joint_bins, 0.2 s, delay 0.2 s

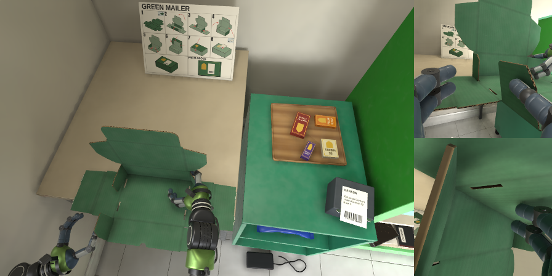R joints -2 3 93 20 -23 -145, 660 -100 35, 54 63 -56, -84 49 -25, 76, tips 0 -49 145, 12 46 144, -12 42 147. L joints 25 -14 87 98 -93 -24, 482 178 50, 89 -41 20, -42 -91 0, 65, tips 0 41 145, 12 -41 147, -12 -41 147. Torso joints 511. Base. Camera 391 -256 859, 49 9 -87, 12 -99 -4

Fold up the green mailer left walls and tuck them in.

128 128 128 128 128 128 157 128 127 128 128 129 127 128 128 128 137 132 115 125 119 120 171 128 130 128 128 128 128 128 128 128 128 128 128 128
